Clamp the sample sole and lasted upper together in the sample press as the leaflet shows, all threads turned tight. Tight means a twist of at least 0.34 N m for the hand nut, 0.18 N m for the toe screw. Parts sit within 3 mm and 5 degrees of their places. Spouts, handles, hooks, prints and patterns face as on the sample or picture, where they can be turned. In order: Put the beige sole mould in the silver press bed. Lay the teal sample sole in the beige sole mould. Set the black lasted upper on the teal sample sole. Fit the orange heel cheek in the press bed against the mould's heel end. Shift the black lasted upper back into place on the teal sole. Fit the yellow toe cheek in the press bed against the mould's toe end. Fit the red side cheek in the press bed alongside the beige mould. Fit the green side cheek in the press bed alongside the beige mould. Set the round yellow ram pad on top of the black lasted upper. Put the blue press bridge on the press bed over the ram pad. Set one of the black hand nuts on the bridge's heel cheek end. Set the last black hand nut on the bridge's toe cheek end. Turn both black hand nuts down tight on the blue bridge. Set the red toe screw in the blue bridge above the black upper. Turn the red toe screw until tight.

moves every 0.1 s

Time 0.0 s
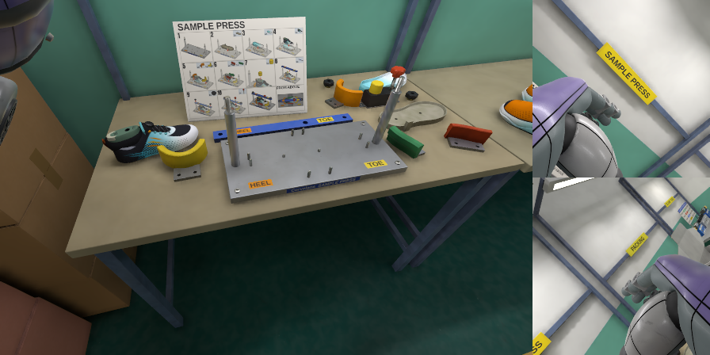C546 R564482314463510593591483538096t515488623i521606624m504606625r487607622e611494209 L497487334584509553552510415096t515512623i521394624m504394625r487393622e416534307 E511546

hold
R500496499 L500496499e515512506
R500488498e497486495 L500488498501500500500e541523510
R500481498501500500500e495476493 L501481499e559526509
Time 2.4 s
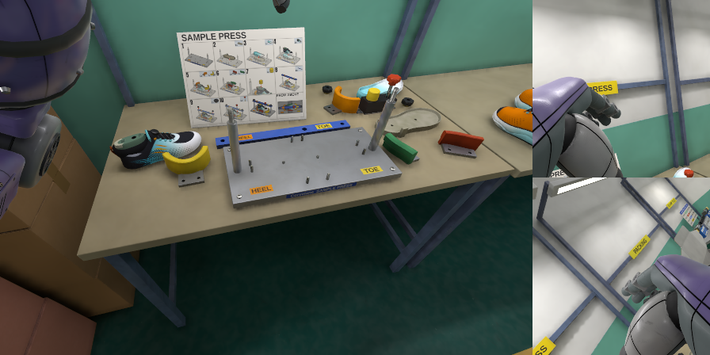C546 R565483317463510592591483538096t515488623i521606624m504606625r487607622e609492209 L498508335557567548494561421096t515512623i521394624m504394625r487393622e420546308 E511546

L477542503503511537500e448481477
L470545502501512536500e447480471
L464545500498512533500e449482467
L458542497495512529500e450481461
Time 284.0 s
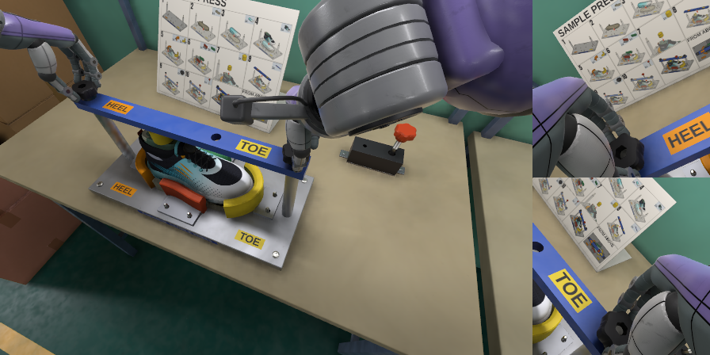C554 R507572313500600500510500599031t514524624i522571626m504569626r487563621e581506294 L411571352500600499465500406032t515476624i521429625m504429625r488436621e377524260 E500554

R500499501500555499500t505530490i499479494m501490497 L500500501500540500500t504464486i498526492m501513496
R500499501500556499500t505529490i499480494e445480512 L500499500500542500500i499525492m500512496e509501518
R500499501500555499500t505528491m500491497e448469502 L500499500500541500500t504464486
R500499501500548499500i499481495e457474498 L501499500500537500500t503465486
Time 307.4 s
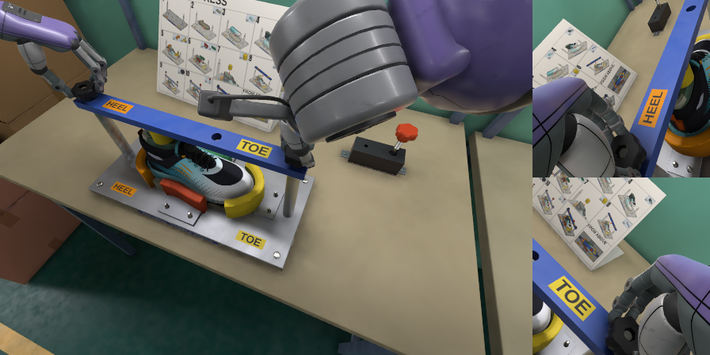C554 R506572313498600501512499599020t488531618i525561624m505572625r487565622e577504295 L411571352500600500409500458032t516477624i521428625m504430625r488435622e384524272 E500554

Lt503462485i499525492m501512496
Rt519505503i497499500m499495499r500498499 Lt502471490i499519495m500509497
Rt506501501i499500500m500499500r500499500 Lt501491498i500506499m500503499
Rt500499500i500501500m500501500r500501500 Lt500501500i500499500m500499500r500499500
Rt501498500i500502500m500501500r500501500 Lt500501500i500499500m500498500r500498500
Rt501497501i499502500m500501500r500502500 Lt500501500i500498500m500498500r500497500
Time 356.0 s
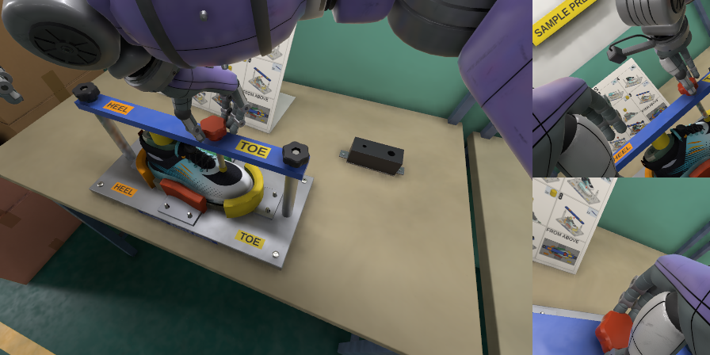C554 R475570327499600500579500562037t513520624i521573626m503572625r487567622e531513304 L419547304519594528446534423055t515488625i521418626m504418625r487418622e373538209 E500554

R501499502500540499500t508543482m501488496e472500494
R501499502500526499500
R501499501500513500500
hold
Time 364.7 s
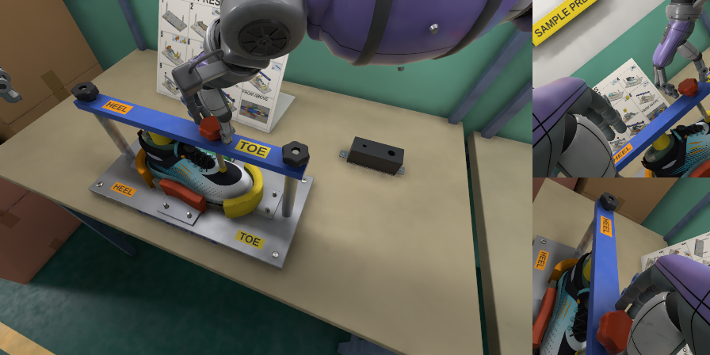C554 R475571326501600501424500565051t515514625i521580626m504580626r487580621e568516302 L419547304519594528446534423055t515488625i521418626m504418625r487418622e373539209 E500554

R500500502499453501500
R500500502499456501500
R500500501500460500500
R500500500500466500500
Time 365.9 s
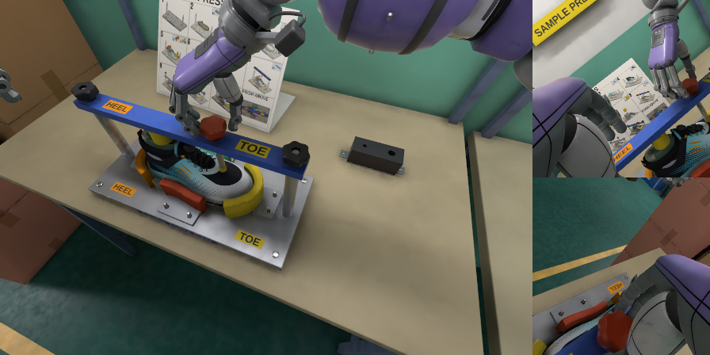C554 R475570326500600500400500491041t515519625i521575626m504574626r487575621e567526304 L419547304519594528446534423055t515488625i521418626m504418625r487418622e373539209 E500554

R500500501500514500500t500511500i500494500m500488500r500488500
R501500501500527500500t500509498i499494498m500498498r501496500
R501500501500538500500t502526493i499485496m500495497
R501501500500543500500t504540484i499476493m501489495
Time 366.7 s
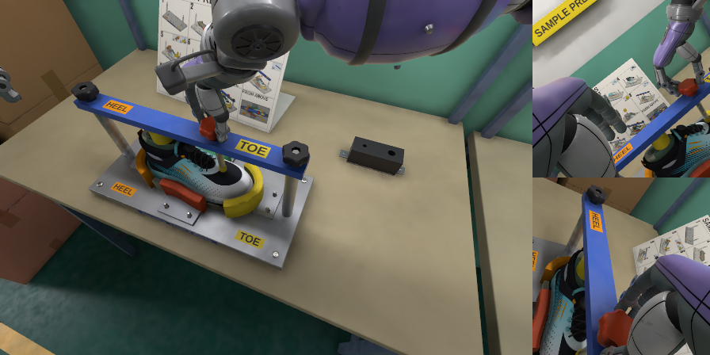C554 R475571326500600499446501584037t516522625i521574626m503573625r488567621e565513302 L419547304519594528446534423055t515488625i521418626m504418625r487418622e373539209 E500554

R500499502500556500500
R500499502501556500500e451491505
R500499502501558500500
R500499502500558499500e446497500
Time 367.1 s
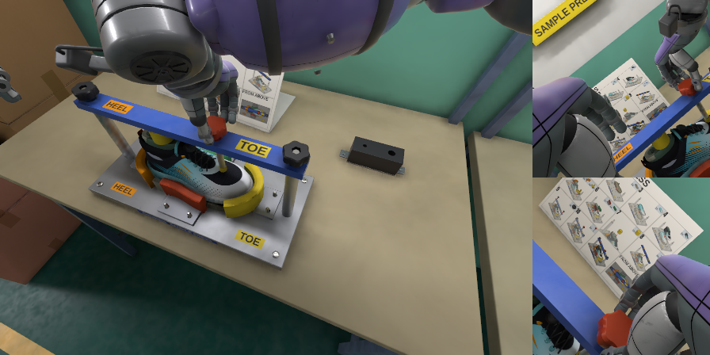C554 R475570326499600500522500598037t516521625i520574625m503572625r488566621e547510305 L419546304519594528446534423055t515488625i521418626m504418625r487418622e373538209 E500554

R500499502500559499500t503543482i500473492m502487496e449509500
R501499502500558499500
R501499501500554500500e461514497
R501499501500545500500e468500494
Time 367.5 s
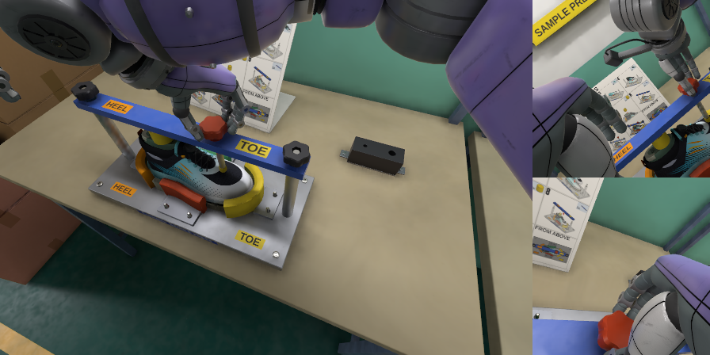C554 R475570326500600500584500555037t513521624i522573626m504572626r488566621e529514304 L419546304519594528446534423055t515488625i521418626m504418625r487418622e373538209 E500554

R501499501500534499500e476494494
R501499501500518500500
hold
hold
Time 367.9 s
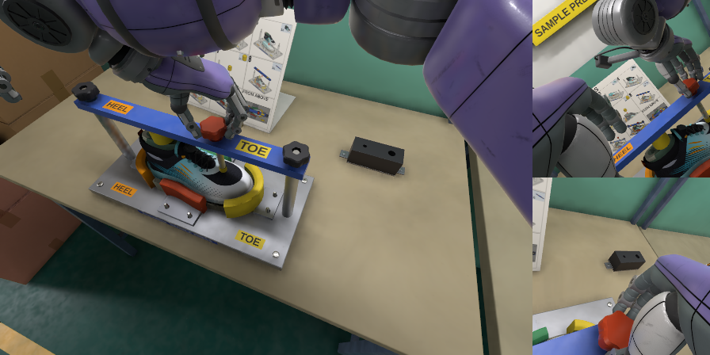C554 R475571326500600501594500535037t512521624i522573626m504573626r488566621e523514302 L419547304519594528446534423055t515488625i521418626m504418625r487418622e373539209 E500554

Rt507538486i498478494m500488496
Rt503517496i499491498m500495498
Rt500499500i500501500m500501500
R501499500499500500500r500501500
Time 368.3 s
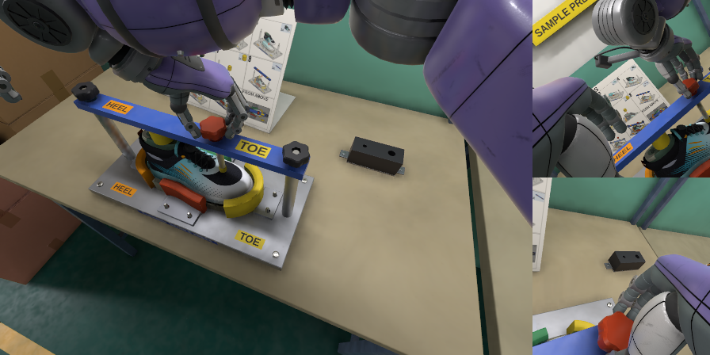C554 R475571327500600501594500535041t512518625i522574626m504573626r488566621e523514302 L419547304519594528446534423055t515488625i521418626m504418625r487418622e373539209 E500554

Rt500499500i500502500m500502500r500503500
R500500500i500502500m500503500r500504500
Rt500498499i500504500m500505500r500506500
Rt502493500i500508500m500507500r500511500
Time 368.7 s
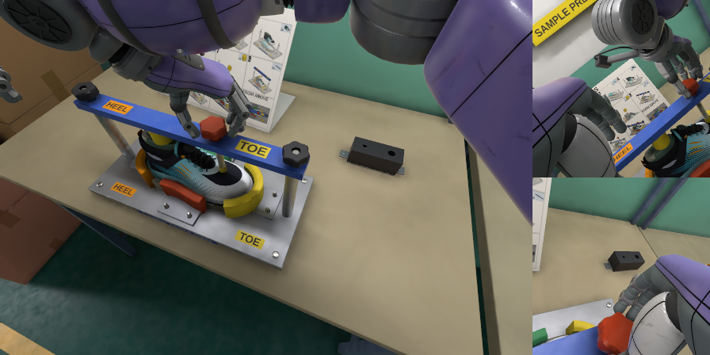C554 R475570327500600500594500535047t512515624i522577626m504578626r488572621e522514302 L419547304519594528446534423055t515488625i521418626m504418625r487418622e373539209 E500554

Rt503494500i499505500m500504500
Rt502498500i499501500
R500500500500499500500t501502500
R500500500500490500500
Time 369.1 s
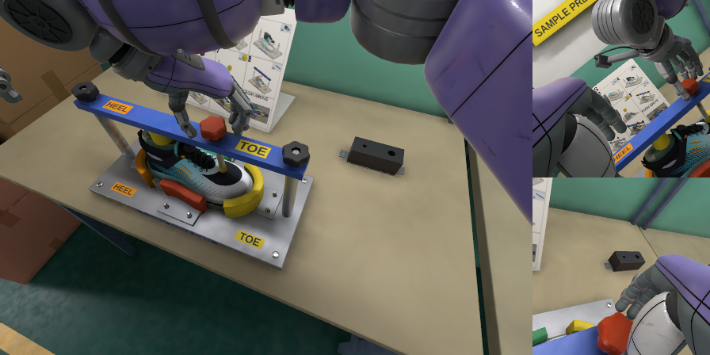C554 R475570327500600500593500536053t515512624i521580626m504581626r488580621e523514302 L419547304519594528446534423055t515488625i521418626m504418625r487418622e373539209 E500554

R500500500500477500500m500499499
R500500500500464500500e524486502
R500500500500454500500e532490504
R501500500500448500500
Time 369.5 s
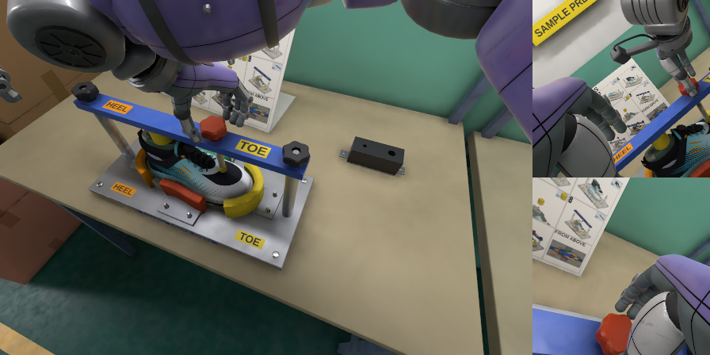C554 R475570327500600500562500579052t515513624i521580626m504580625r488580621e531510303 L419546304519594528446534423055t515488625i521418626m504418625r487418622e373538209 E500554

R500500499499447500500
R500499500499446500500
R500500500500446500500
R501500500500446500500
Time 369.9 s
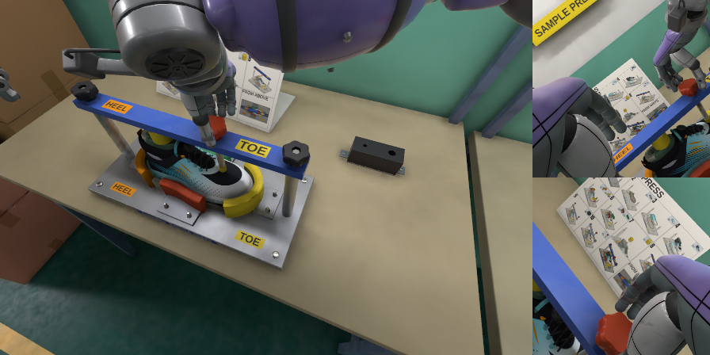C554 R475570326501600500490500599052t515513624i521580626m504580625r488580621e550510304 L419546304519594528446534423055t515488625i521418626m504418625r487418622e373538209 E500554

R501500500499447500500
R500500500499447501500e543513494
R500501500499447501500
R500500501500449501500
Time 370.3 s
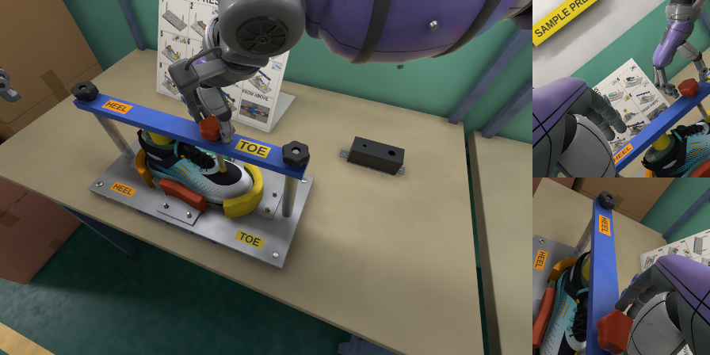C554 R475570326501600500425501566052t515513624i521580626m504580625r488580621e567515302 L419546304519594528446534423055t515488625i521418626m504418625r487418622e373539209 E500554

R500500502499452501500
R500500502499457501500
R500500501499462500500
R500500500500472500500
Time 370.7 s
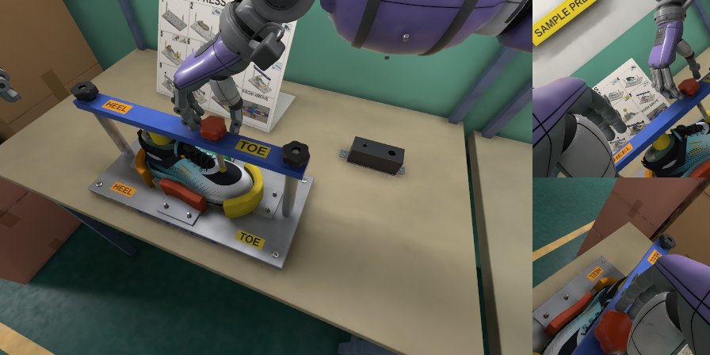C554 R475570326500600500401500514052t515513624i521580626m504580625r488580621e570522302 L419546304519594528446534423055t515488625i521418626m504418625r487418622e373538209 E500554

hold
R500501500500496500500
hold
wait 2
Rt500506500i500494500m500495501r500495500
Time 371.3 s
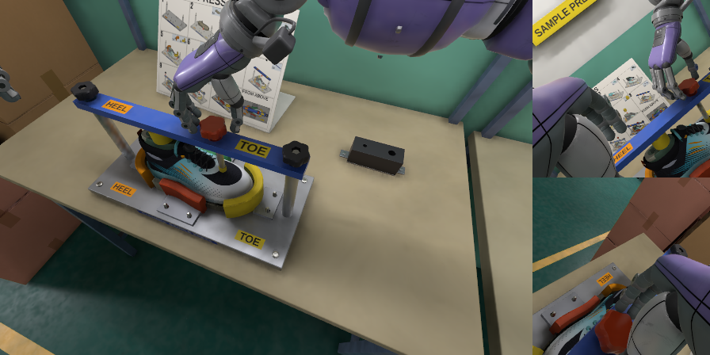C554 R475570326500600500400500507052t515513624i521580626m504580625r488580621e569525303 L419546304519594528446534423055t515488625i521418626m504418625r487418622e373538209 E500554

R500500500501502500500t500511500i500488500m500489501r500489500
R500500500501512500500t500512500i500487500m500488500r500488500e503489498
R500500500500523500500t500504500i500497499m500495499r500493500
R501500500500534500500t502516496i499490497m500498498
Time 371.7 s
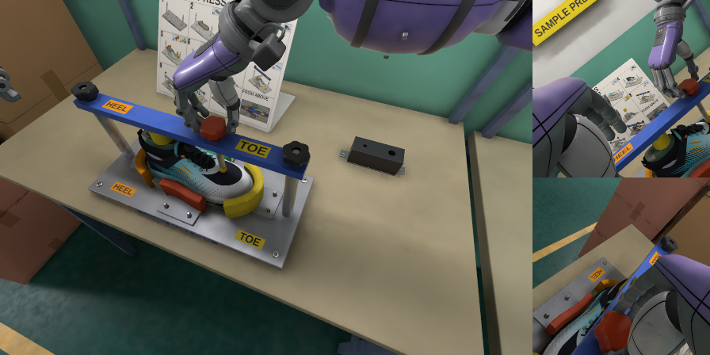C554 R475570326500600500403500523040t514518625i521574627m504572626r488568621e570521302 L419546304519594528446534423055t515488625i521418626m504418625r487418622e373538209 E500554

R501500500500541500500t504532490i499481494m500493497
R501500500500546500500t505543483i499474492m501489496
R500499500500548501500t505541484i499473492m501488496
R499499500501549501500t505541484i499470491m501486496r500498500e472483504
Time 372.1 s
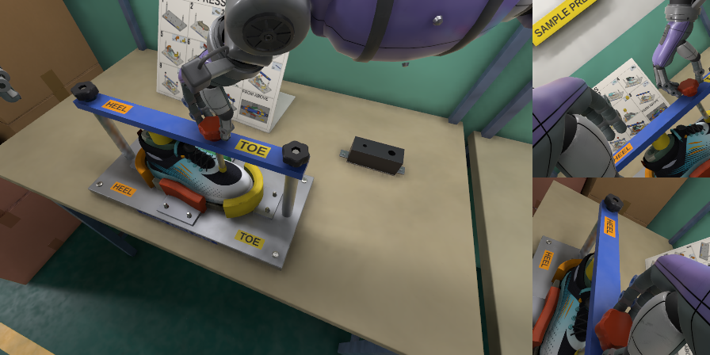C554 R475570326500600500433500575037t514522624i522574626m504573625r488568621e567514302 L419546304519594528446534423055t515488625i521418626m504418625r487418622e373539209 E500554

R499499501501548500500t506541483
R499499501500548500500
R499499501500548500500e455493504
R499499501500541500500
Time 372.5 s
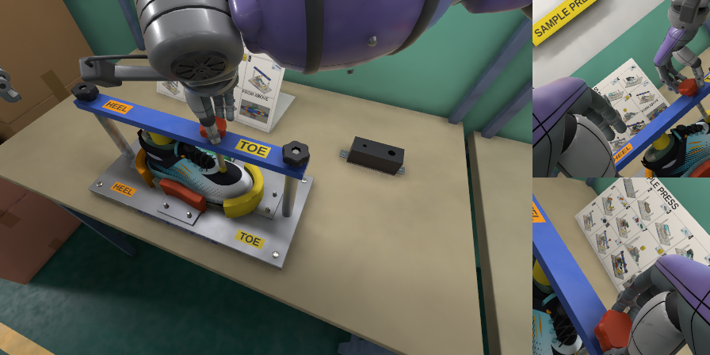C554 R475570326500600500494500600037t513521624i524573626m505572626r488566621e552510304 L419546304519594528446534423055t515488625i521418626m504418625r487418622e373538209 E500554

R499499501500534500500
R499499501500521500500t508543483i496473491
R499499501500509500500
hold
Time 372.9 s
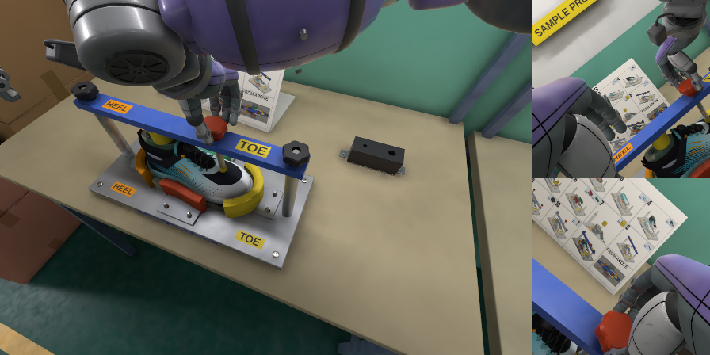C554 R475570326500600501526499597037t513520624i521573626m504572626r488566621e543510304 L419546304519594528446534423055t515488625i521418626m504418625r487418622e373538209 E500554

hold
hold
R500499502500501500500
R500499501500510500500e492497499
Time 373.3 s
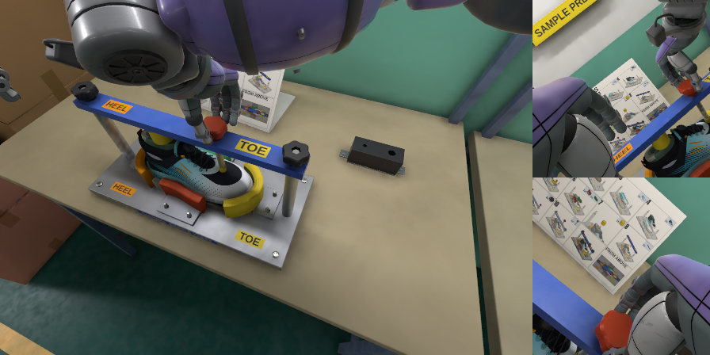C554 R475570326500600500526499596037t514520624i520573626m504571626r488566621e543510304 L419546304519594528446534423055t515488625i521418626m504418625r487418622e373538209 E500554

R500499501500520500500
R499499502500531500500
R500499502500539500500
R500499502500544500500e467506496
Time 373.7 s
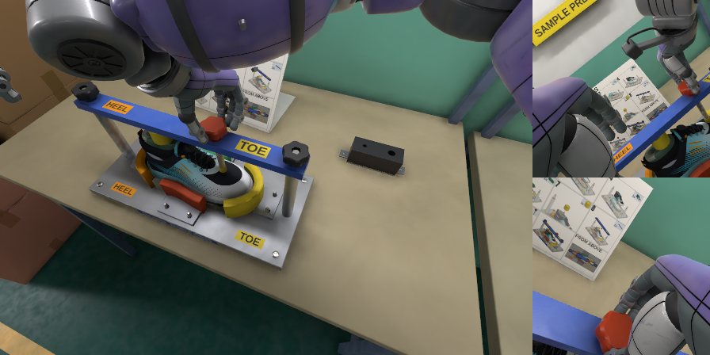C554 R475571326500600500560500580037t513520624i520573626m504572626r488566621e534511304 L419547304519594528446534423055t515488625i521418626m504418625r487418622e373539209 E500554

R500499501500543500500t509543482
R501499501500536500500
R501499501500529500500e482504497
R502499500500518500500t516543482m500485495
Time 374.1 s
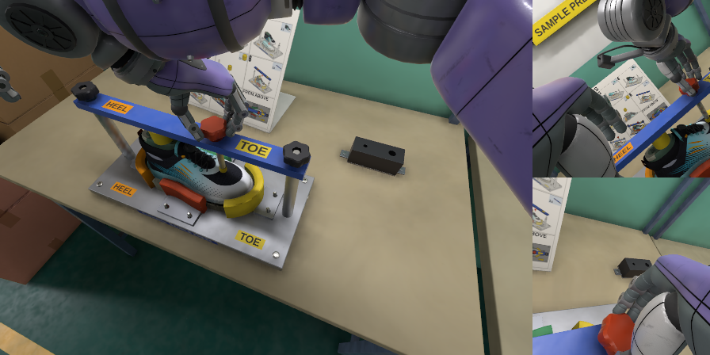C554 R475571327500600501591499541036t504521623i522571626m505573626r488566621e524514302 L419547304519594528446534423055t515488625i521418626m504418625r487418622e373538209 E500554

Rt521543483
Rt524542483i498476492
Rt525541484i498477492m499485495
Rt518531491i498483495m499489496
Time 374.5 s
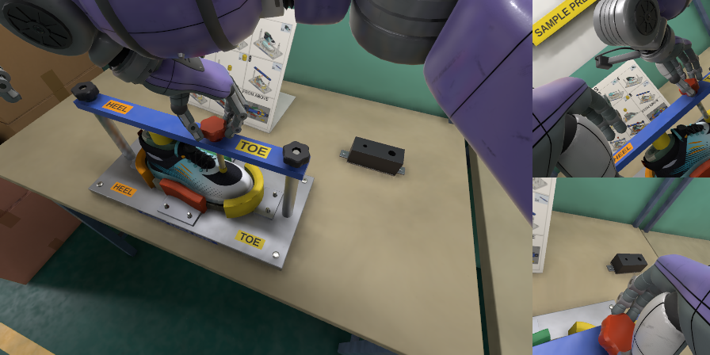C554 R475571327500600502593499537036t504521623i523571626m505573626r488566621e523514302 L419547304519594528446534423055t515488625i521418626m504418625r487418622e373539209 E500554

Rt506511499i498494499m500496499
R501499499t499500500i499501500m500501500r500501500
Rt499499500i499502500m500501500r500502500
Rt501499500i499503500m500502500r500503500
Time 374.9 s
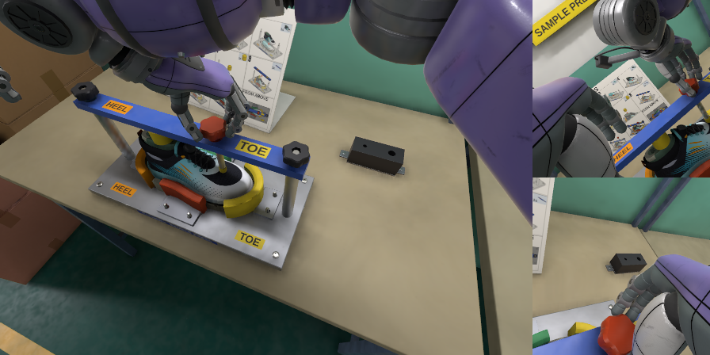C554 R475571327500600502593499536040t502518623i523572626m505574626r488567621e523514302 L419547304519594528446534423055t515488625i521418626m504418625r487418622e373539209 E500554

Rt501499500i499503500m500503500r500503500
Rt503495500i499505500m500506500r500507500
R500500500499501500500t507491500i499509500m500510500r500512500
Rt509493501m499507500r500512500
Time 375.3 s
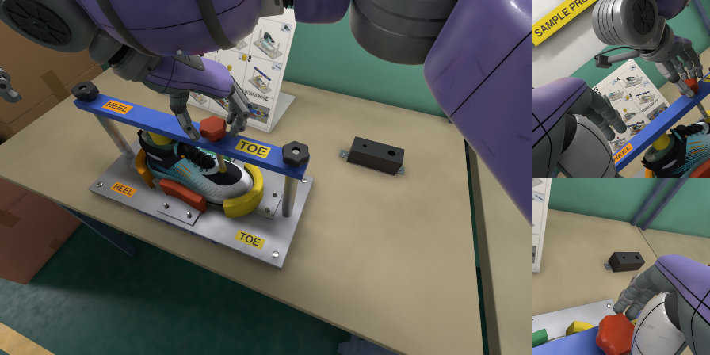C554 R475570327500600501594499535051t506513624i522578626m505581626r488575621e522514302 L419547304519594528446534423055t515488625i521418626m504418625r487418622e373539209 E500554

Rt508498501i499504500m499503500
Rm499498500
Rt503502500
hold
hold
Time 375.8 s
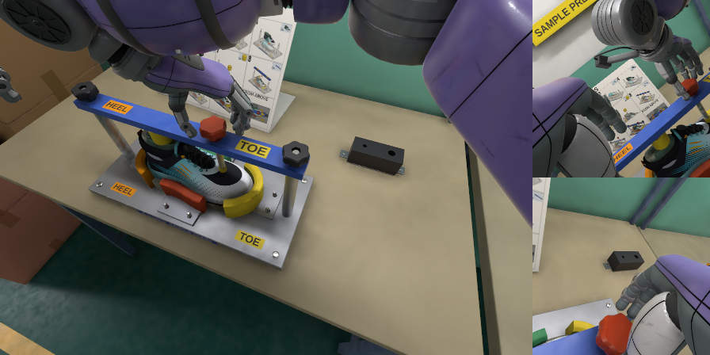C554 R475570327500600501594499534055t514512624i521582626m504582626r488582621e522514302 L419547304519594528446534423055t515488625i521418626m504418625r487418622e373539209 E500554

R500499500m500500499
R500494500e499493498
R500487499e499485496
R501475499500499500500e500477494
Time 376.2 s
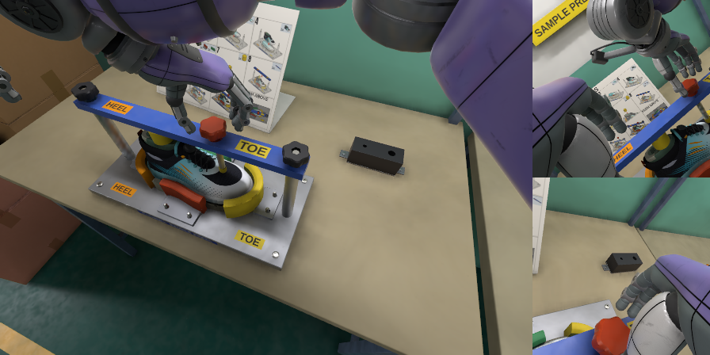C554 R475567326501600501594499534055t515512624i521582626m504582625r488582621e522511301 L419547304519594528446534423055t515488625i521418626m504418625r487418622e373538209 E500554

R504467499500498500500e505471492
R515469497501492498500
R527480493502485496500
R534489491503482494500e537480499
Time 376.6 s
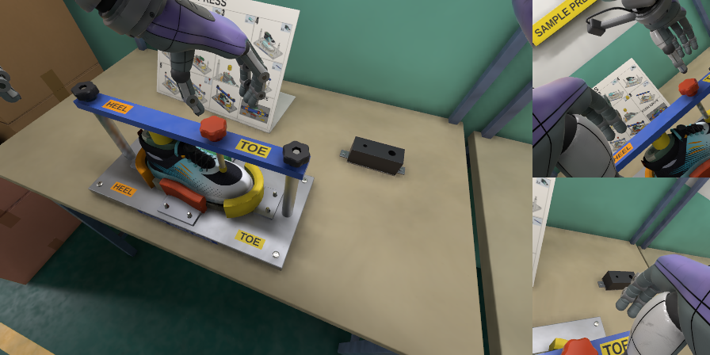C554 R482556325504600503588495547055t515512624i521582626m504582625r488582621e529500299 L419546304519594528446534423055t515488625i521418626m504418625r487418622e373538209 E500554

R535494491503481494500e535473493
R533496493503481494500e532466486
R533496494503482495500e532470485
R533496496504482495500
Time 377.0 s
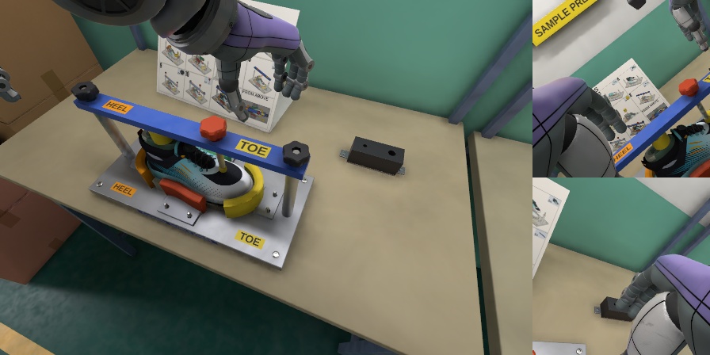C554 R497554322510599510572486568055t515512624i521582626m504582625r488582621e543489295 L419546304519594528446534423055t515488625i521418626m504418625r487418622e373538209 E500554

R531497498504482495500
R528497501505481495500
R527497503505481496500
R528496504506482496500
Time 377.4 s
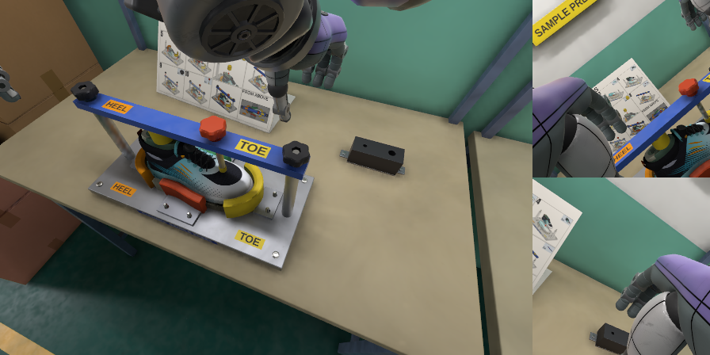C554 R508553323512597520550477584055t515512624i521582626m504582625r488582621e558486292 L419546304519594528446534423055t515488625i521418626m504418625r487418622e373539209 E500554

R530496505506482497500e546505489
R532496506505481497500e553508484
R536497506504481498500e563518479
R544497506503481499500e578537471
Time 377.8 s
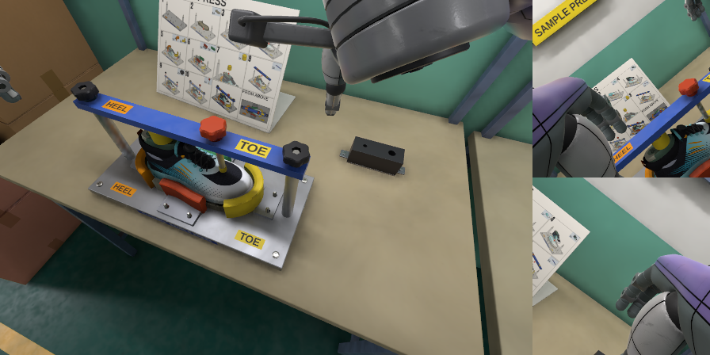C554 R522551326508595530525469592055t515512624i521582626m504582625r488582621e580489285 L419546304519594528446534423055t515488625i521418626m504418625r487418622e373538209 E500554

R550496505502481500500e585553459
R556496505501480500500
R557496504501480500500
R555496499500480500500
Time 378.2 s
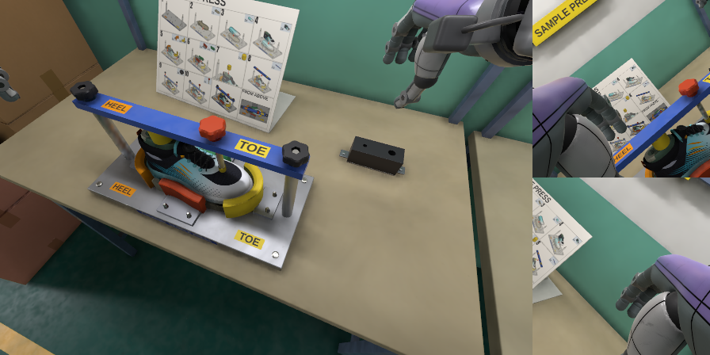C554 R543550328499595532499468595055t515512624i521582626m504582625r488582621e612510263 L419546304519594528446534423055t515488625i521418626m504418625r487418622e373538209 E500554

R551496493500481500500
R545497485500480500500
R540497479501480500500
R536496472502480500500e505536439
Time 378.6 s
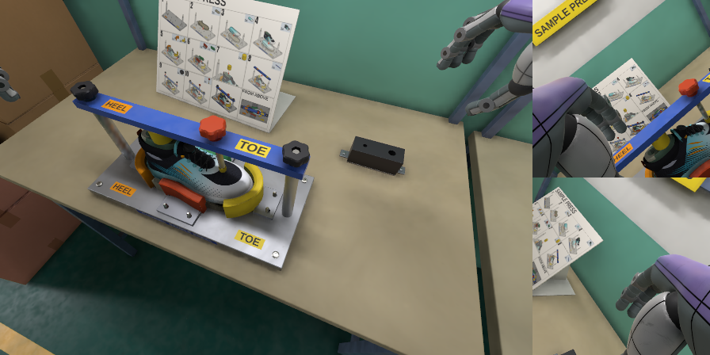C554 R561548321490594531473467590055t515512624i521582626m504582625r488582621e623528235 L419546304519594528446534423055t515488625i521418626m504418625r487418622e373538209 E500554

R533496467501480500500
R529497465501481499500
R525497467501482500500
R518498473500486500500
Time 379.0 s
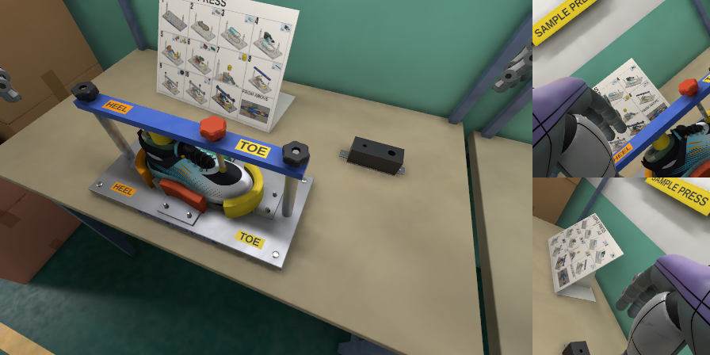C554 R572547307482594530451465580055t515512624i521582626m504582625r488582621e621540214 L419547304519594528446534423055t515488625i521418626m504418625r487418622e373539209 E500554

R511499483500490500500
R505500492
hold
hold
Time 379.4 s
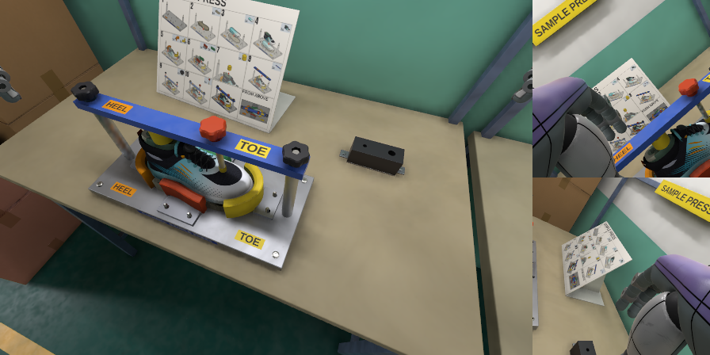C554 R574547304480594529446465577055t515512624i521582626m504582625r488582621e620543210 L419547304519594528446534423055t515488625i521418626m504418625r487418622e373539209 E500554

R500500500
hold
hold
hold
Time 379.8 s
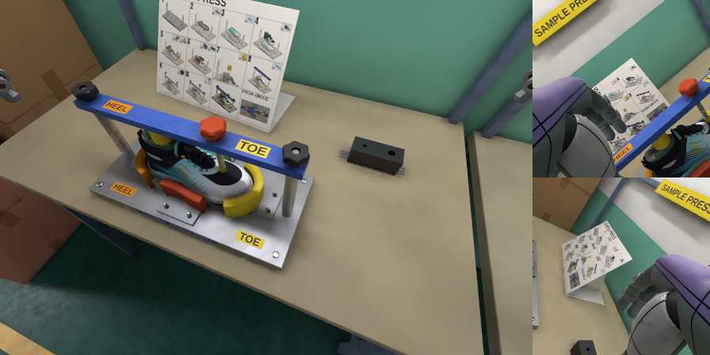C554 R574547304480594529446465577055t515512624i521582626m504582625r488582621e620543211 L419547304519594528446534423055t515488625i521418626m504418625r487418622e373539209 E500554

hold
hold
hold
hold
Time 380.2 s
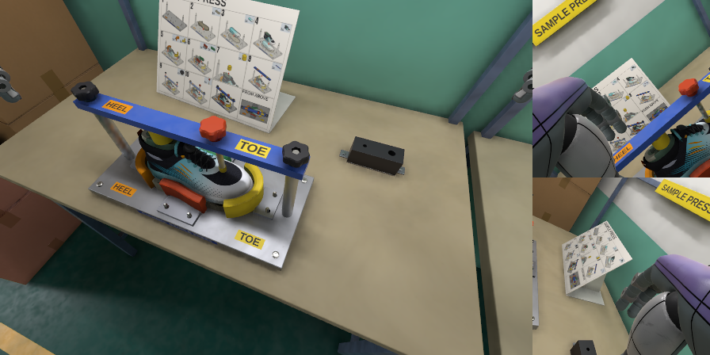C554 R574547304480594529446465577055t515512624i521582626m504582625r488582621e620543211 L419547304519594528446534423055t515488625i521418626m504418625r487418622e373539209 E500554

done
